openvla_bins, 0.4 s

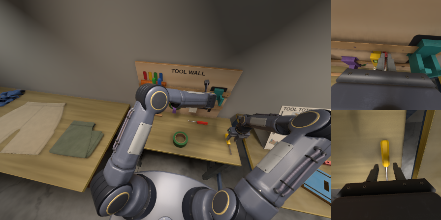R 468 207 779, 0 65 76, 99 11 -9, 42. L 243 -103 763, 13 -24 96, 98 15 -10, 7. Base. Camera 1548, 0 -65 -76

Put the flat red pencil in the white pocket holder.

128 140 142 128 130 129 96 128 139 140 128 128 128 0 128 128 128
